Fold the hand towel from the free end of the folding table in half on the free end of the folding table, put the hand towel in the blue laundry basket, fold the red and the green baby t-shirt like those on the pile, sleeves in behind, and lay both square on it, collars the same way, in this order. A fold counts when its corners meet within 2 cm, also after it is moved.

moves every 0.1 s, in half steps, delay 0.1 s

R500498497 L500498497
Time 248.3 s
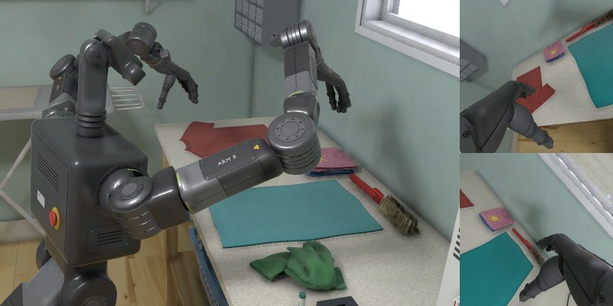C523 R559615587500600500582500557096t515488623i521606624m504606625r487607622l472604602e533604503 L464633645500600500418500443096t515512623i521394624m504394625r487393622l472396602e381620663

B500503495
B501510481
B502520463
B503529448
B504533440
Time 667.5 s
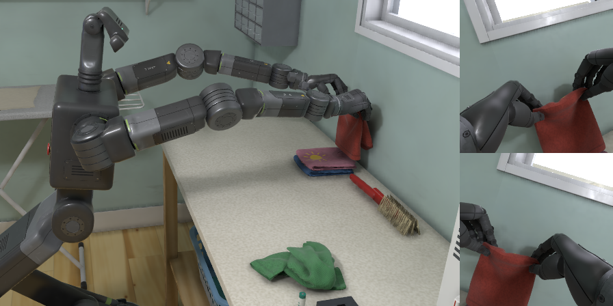C523 R602642661547570554575436517003t515537626i522556626m504553627r487547622l472549610e495616590 L595642689567569473426564482002t515465626i522447626m503448626r487453622l472451609e467617704

hold
hold
hold
hold
hold
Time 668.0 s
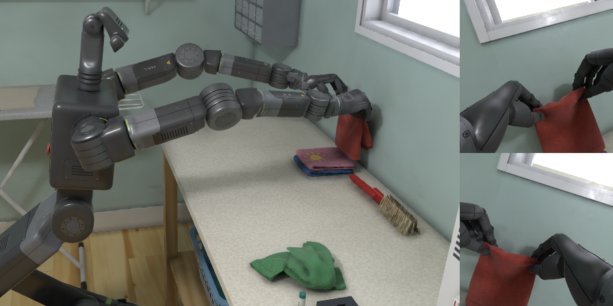C523 R602642661547570554575436517003t515537626i522556626m504553627r487547622l472549610e495616590 L595642689567569473426564482002t515465626i522447626m503448626r487453622l472451609e467617704

hold
hold
R496502499500498500500 L496502499
R497506497 L497506500
R499510499 L497510500
R499508499 L499510499
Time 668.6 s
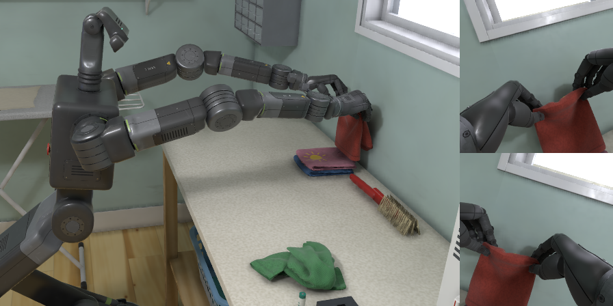C523 R603643661547569555574436518003t515537626i522556626m504553627r487547622l472549610e495618591 L595643689567569473426564482002t515465626i522447626m503448626r487453622l472451609e468618704

R497508500 L499508501
R496508499 L497508500
R490510496 L490508499
R482506496 L482504496
R477502492 L477500495
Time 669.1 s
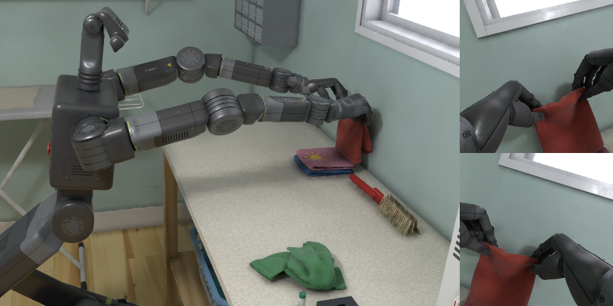C523 R602646661547570554575436518003t515537626i522556626m504553627r487547622l472549610e496620588 L595646689567569473426564482002t515465626i522447626m503448626r487453622l472451609e467620707

R476498493500500497500 L477498495500500497500
R477498495 L479500496
R479500496501500499500 L479502496
R476502496501500499500 L477502495
R474504495501500499500 L477502495500502497500
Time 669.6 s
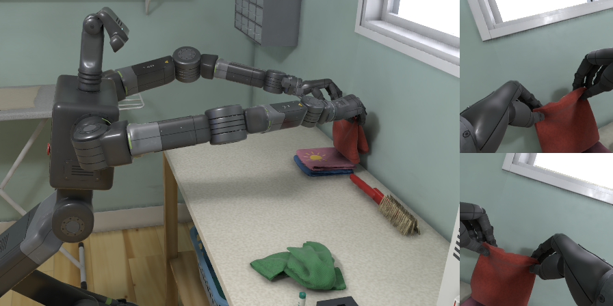C523 R598646660548569554574435518003t515537626i522556626m504553627r487547622l472549610e499623577 L591646688567569473426565482002t515465626i522447626m503448626r487453622l472451609e464622714

R477502495 L477502495
R477502495501498499500 L477504495501500499500
R477502495 L477502495501500499500
R477504495501500499500 L477504495
R477506495500500497500 L477506495500500497500
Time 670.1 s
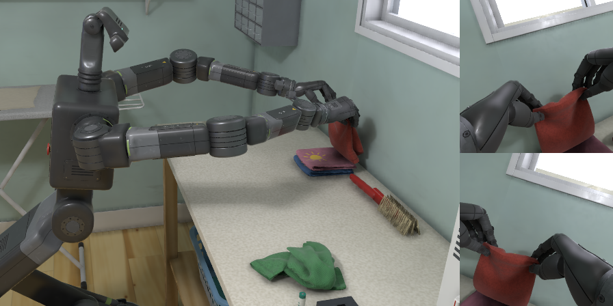C523 R592647658549568555573433517003t515537626i522556626m504553627r487547622l472549610e500628568 L585647687569568473427567483002t515465626i522447626m503448626r487453622l472451609e460626723

R476508496500500497500 L477506495
R477508495e500512483 L477508495500500497500
R477508495501500499500e500512483 L477508495
R477506495e500514483 L476508496500500497500
R476508496500500497500e500516486 L476508493
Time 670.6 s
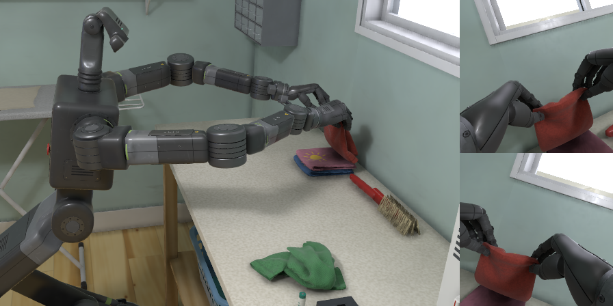C523 R587650657550566555571432517003t515537626i522557626m504553627r487547622l472549610e500632562 L580650686570566473429568483002t515465626i522447626m503448626r487453622l472451609e457631728

R476508493500500497500e500514486 L477508495
R476508493501500496500e498516484 L477508495501500499500
R479512493e500522486 L479512496501500496500
R480514497500500497500e498524487 L480512495
R482516496500500497500e498524490 L480518495500502497500
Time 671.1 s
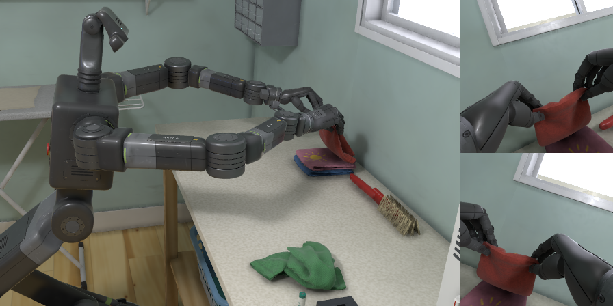C523 R582652656552565556570430517003t515537626i522557626m504553627r487547622l472549610e499636558 L575653684572565474431570483002t515465626i522447626m503448626r487453622l472451609e455635731

R482514496501500496500e497522489 L482512496501500496500
R479516496 L480516495501500496500
R480516495501500496500 L480514495501500496500
R482514496 L482514496
R482514496501500496500 L482512496500500497500
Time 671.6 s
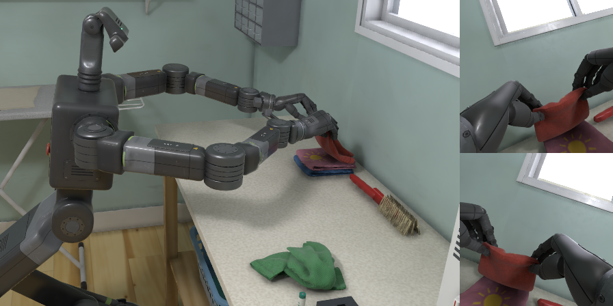C523 R577657655554563556567428516003t515537626i522557626m504553627r487547622l472549610e498643554 L570657683574563475433572484002t515465626i522447626m503448626r487453622l472451609e452642735

L487508496
R494502497 L493502499
hold
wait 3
L499496499501500499500
R496496499 L500494500
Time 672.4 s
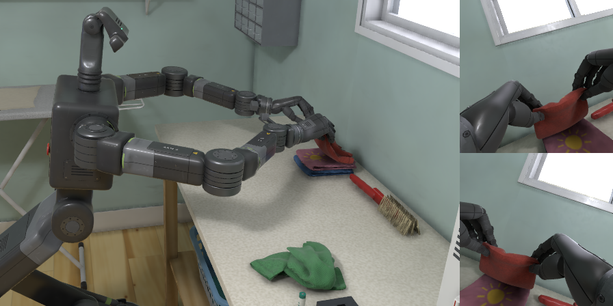C523 R576658654555562556566427516003t515537626i522557626m504553627r487547622l472549610e498644553 L569659683574562475434573484002t515465626i522447626m503448626r487453622l472451609e451644736

L500494500
hold
hold
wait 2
R493506499500500497500e493506501 L491506497500500497500e494508494
R487514496501500496500 L487514496501500496500
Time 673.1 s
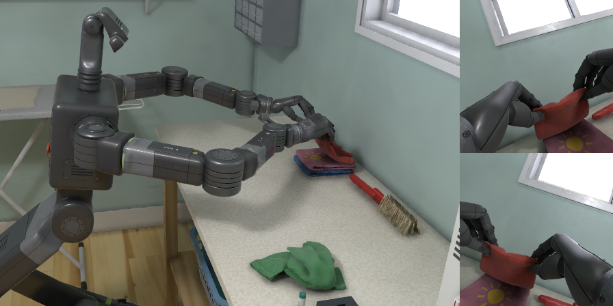C523 R576658654555562556566427516003t515537626i522557626m504553627r487547622l472549610e498645552 L569659683575562475434573484002t515465626i522447626m503448626r487453622l472451609e451644735

R484516496503500494500 L484516496501500493500
R484524496501500496500 L484524496500500494500
R486518497501500493500 L486518497501500493500
R483516497501500493500 L486514497
R483518497501500493500 L484516496503500494500
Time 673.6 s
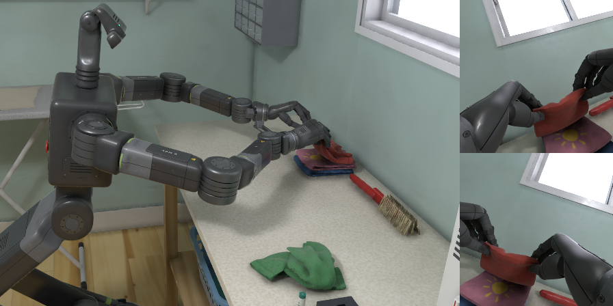C523 R573664653558558557562423515003t515537626i522557626m504553627r487547622l472549610e496652551 L566664682578558475438577485002t515465626i522447626m503448626r487453622l472451609e448651736

R483514497 L484516496501500493500
R484520496501500496500 L484520496501500493500
R487522496501500493500 L486522497501500493500
R487526496501500493500 L486524497501500493500
R487524496501498493500e491526497 L486526497500500494500
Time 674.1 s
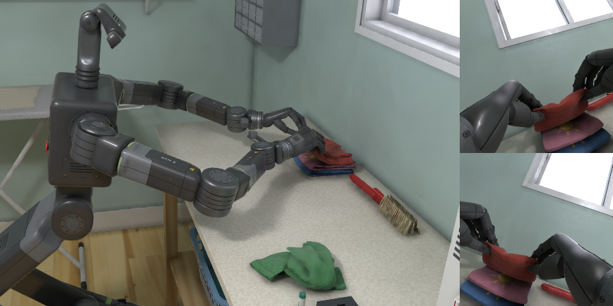C523 R569669653561554557558420514003t515537626i522557626m504553627r487547622l472549610e494659549 L563669681581554476442580486002t515465626i522447626m503448626r487453622l472451609e446659736

R486524497501498493500e493526499 L487526496501500493500
R486524497503500494500e492526500 L487524496501500493500
R490522499501500496500 L491520497
R496516499501500496500 L496514499501502496500
R499514499501500496500 L496514499
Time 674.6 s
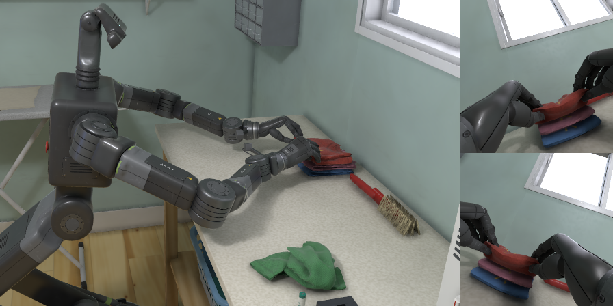C523 R567675652563551559554417513003t515537626i522557626m504553627r487547622l472549610e492664549 L560675681583550477446583486002t515465626i522447626m503448626r487453622l472451609e444665735

R496514499 L496514499501500496500
R496512499500500497500 L496512499e500510494
R496512499500500497500 L496512499500500497500e500508494
R497506500 L499506499
L499506499
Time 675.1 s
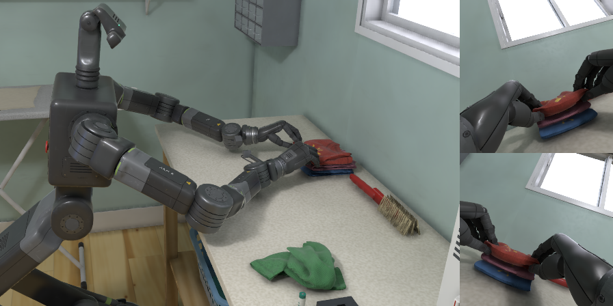C523 R566679652565548559552415513003t515537626i522557626m504554627r487547622l472549610e490668549 L560679681585548477449585487002t515464626i522447626m503448627r487453622l472451609e443669734

R500500500
hold
hold
hold
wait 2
R503498500 L501500501
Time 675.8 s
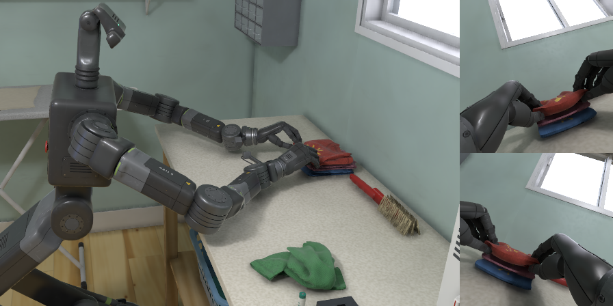C523 R567679652565548559552415513003t515537626i522557626m504554627r487547622l472549610e490668550 L560679681585548477449585487002t515464626i522447627m503448627r487453622l472451609e443669734

R506498500 L506500503
R507498501 L509500503
R507498501 L509500503
R507498501 L507500501
R507498501 L507500501
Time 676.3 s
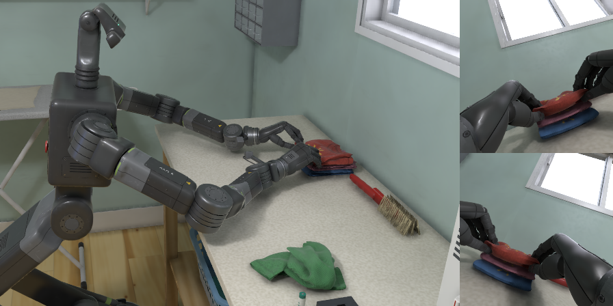C523 R568679653565549559552415513003t515537626i522557626m504554627r487547622l472549610e490669551 L561679681585548477449585487002t515464626i522447627m503448627r487453622l472451609e443669733

R507498501 L509500503
R508498500 L510500501
R507498501 L510500501
R507498501 L507500501
R504498501
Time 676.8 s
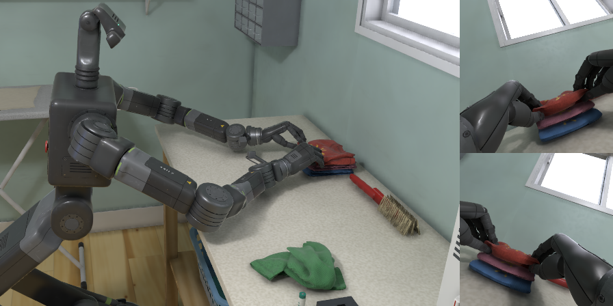C523 R571679653565549559552415513003t515537626i522557626m504554627r487547622l472549610e491669552 L564679682585548477448585487002t515464626i522447627m503448627r487453622l472451609e445669732

hold
L500500500
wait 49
R500496500l500501500 L500498500t502476491r500499500
R503492500t501513495i499495497m500498497r500507501l498507501 L501494501t501486495i499506498m501499498r500492501l498494501
R503490500t500496498i499508499m500509498r499518501l498517501 L504492501t500504498i499491499m501486500r500485501l498484501
